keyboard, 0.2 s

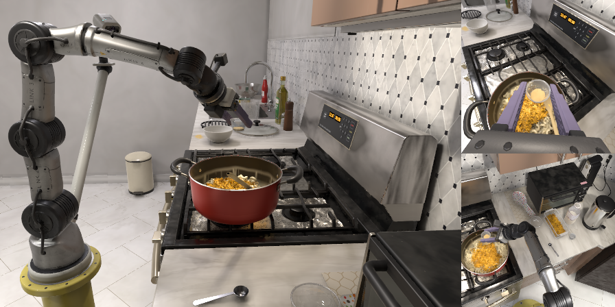R 22 187 804, 42 62 66, 84 0 -54, 43. Camera 1386, 0 32 95, 100 0 0

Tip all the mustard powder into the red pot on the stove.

> a6 f20 w19 q3 x3
